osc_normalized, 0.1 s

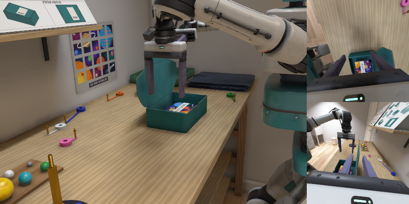R 525 -114 1069, 2 97 -24, 100 -3 -4, 37. L 433 140 953, 0 -1 -100, 100 -3 0, 100. Base. Camera 65 983 1216, 42 -85 -31, -90 -43 -4

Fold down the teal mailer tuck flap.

[-0.002, 0.011, 0.000, 0.000, 0.000, 0.000, 0.42, 0.000, 0.000, 0.000, 0.000, 0.000, 0.000, -0.55, 0.000, 0.000, 0.000]
